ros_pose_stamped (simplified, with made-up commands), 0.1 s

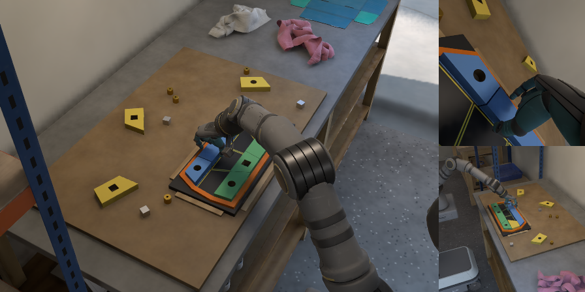R 538 -314 891, -1 -20 -98, 100 -1 -1, 31, tips 13 9 105, 13 69 105, 5 37 60. Base. Camera 68 501 1798, 35 -64 -69, -87 -49 1
pose: {position: {x: 0.5385, y: -0.3145, z: 0.8907}, orientation: {x: 0.705, y: 0.702, z: -0.074, w: 0.069}}
gripper: {position: 0.0315}
thumb: {thumb_x: 0.0127, thumb_y: 0.0089, thumb_z: 0.1045}
index: {index_x: 0.0125, index_y: 0.0692, index_z: 0.1051}
middle: {middle_x: 0.0054, middle_y: 0.0368, middle_z: 0.0597}
base: {forward: 0.0000, left: 0.0000, turn_left: 0.000}

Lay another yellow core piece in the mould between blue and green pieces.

pose: {position: {x: 0.5413, y: -0.3105, z: 0.9042}, orientation: {x: 0.707, y: 0.700, z: -0.073, w: 0.067}}
gripper: {position: 0.0390}
thumb: {thumb_x: 0.0127, thumb_y: 0.0029, thumb_z: 0.1045}
index: {index_x: 0.0125, index_y: 0.0752, index_z: 0.1051}
middle: {middle_x: 0.0054, middle_y: 0.0369, middle_z: 0.0612}
base: {forward: 0.0000, left: -0.0001, turn_left: 0.000}
